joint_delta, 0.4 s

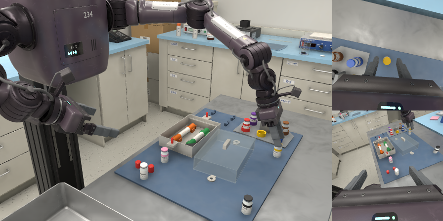R joints -20 59 24 137 -67 20 -121, 351 -143 1072, 19 84 -51, 95 -28 -11, 110. L joints 93 35 -116 63 -50 -1 -51, 693 297 924, 39 4 -92, 12 -99 0, 46. Torso joints 778. Base. Camera 868 -600 1420, -52 74 -43, 82 57 0

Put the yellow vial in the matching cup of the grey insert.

R500500501500500500500500 L463487497472533495493494 B500500500
